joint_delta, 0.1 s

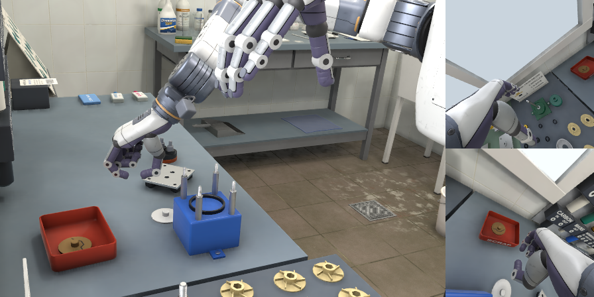R joints 102 45 -124 97 -126 55 -93, 632 -263 102, 0 0 -100, 96 -28 0, 10, tips 17 29 107, 18 64 108, 7 44 74, -10 41 65, -22 40 59. L joints 103 35 -73 101 71 -96 62, 572 116 391, 0 0 -100, -100 0 0, 96, tips 15 12 123, 21 -106 124, 4 -106 125, -13 -107 122, -28 -104 102. Torso joints 741. Base. Camera 819 528 505, -39 -84 -38, -92 39 6

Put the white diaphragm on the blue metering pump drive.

R483590499593434473466501t500499500i500500500m500500500r500500500l501499501 L500499499499499500500500 B500500500
